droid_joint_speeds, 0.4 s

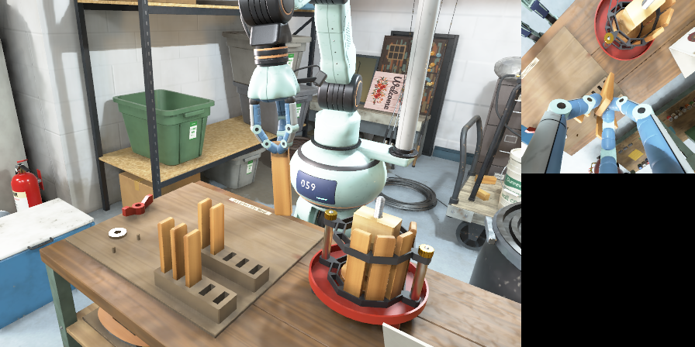R joints -12 28 74 8 75 -11, 546 146 312, -3 14 -99, 94 34 2, 6, tips 0 -19 146, 5 4 146, -6 4 146. Torso joints 320. Base. Camera 1121 528 549, -74 -54 -39, -60 80 4

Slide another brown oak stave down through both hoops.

[-0.13, -0.06, 0.03, 0.07, 0.04, -1.64, 0.97, 0.000, 0.000, 0.000, 0.000, 0.000, 0.000, 0.000, 0.000, 0.000, 0.000, 0.000, 0.000, 0.000]
